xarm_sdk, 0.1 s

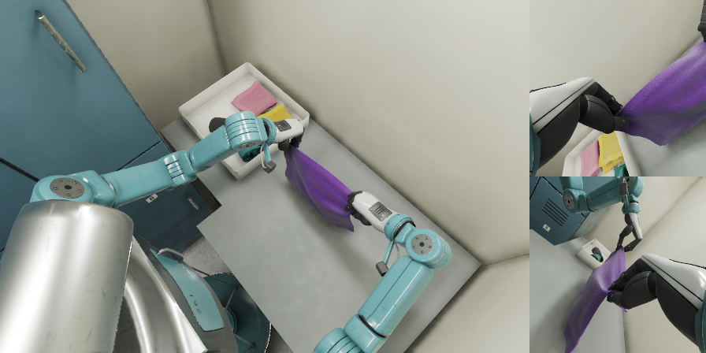R 556 -93 991, 4 39 -92, 10 91 40, 0, tips 15 37 125, 22 48 125, 4 46 125. L 557 131 1025, 12 0 -99, -99 6 -12, 0, tips 15 -35 125, 22 -48 125, 6 -46 125. Base. Camera 258 -181 1744, 23 37 -90, 76 -64 -7
right.set_servo_cartesian([556.0, -93.0, 991.5, 156.6, 0.1, 173.9])
right.set_gripper_position(0)
right.move_thumb(15.3, 37.3, 124.5)
right.move_index(21.5, 48.2, 125.0)
right.move_middle(4.3, 46.2, 125.2)
left.set_servo_cartesian([556.6, 131.0, 1024.8, -173.0, 0.2, -93.4])
left.set_gripper_position(0)
left.move_thumb(14.7, -34.6, 124.9)
left.move_index(21.7, -48.2, 125.0)
left.move_middle(6.2, -46.1, 124.9)
base.move(0.0, 0.0, 0.0)

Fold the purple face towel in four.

right.set_servo_cartesian([539.2, -93.4, 975.3, 158.2, 0.3, 174.5])
right.move_thumb(18.8, 67.0, 110.9)
right.move_index(18.7, 29.4, 115.2)
right.move_middle(4.7, 37.0, 119.1)
left.set_servo_cartesian([538.8, 131.1, 1008.7, -176.6, 0.1, -92.9])
left.move_thumb(19.0, -66.0, 111.1)
left.move_index(18.3, -28.6, 115.0)
left.move_middle(4.9, -37.2, 119.3)
